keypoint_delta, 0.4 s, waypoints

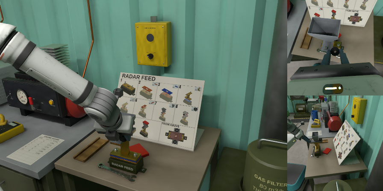R -92 433 708, 14 80 58, 97 -1 -23, 29. Camera 612, -2 38 93, 100 5 0

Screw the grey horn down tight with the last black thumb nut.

R471489503506501496486501501
